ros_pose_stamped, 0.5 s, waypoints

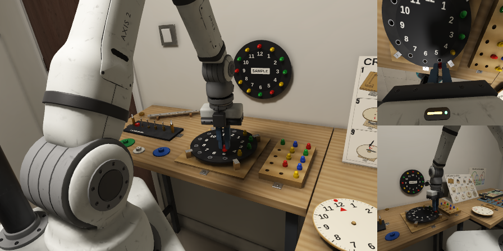R 431 237 80, 0 0 -100, 72 -70 0, 9. Base. Camera 84 -344 475, 35 83 -43, 89 -44 -13
pose: {position: {x: 0.4310, y: 0.2367, z: 0.0800}, orientation: {x: -0.921, y: -0.389, z: 0.002, w: 0.001}}
gripper: {position: 0.0085}
base: {forward: 0.0000, left: 0.0000, turn_left: 0.000}

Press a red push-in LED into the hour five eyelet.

pose: {position: {x: 0.4307, y: 0.2381, z: 0.0743}, orientation: {x: -0.923, y: -0.386, z: 0.004, w: 0.001}}
gripper: {position: 0.0000}
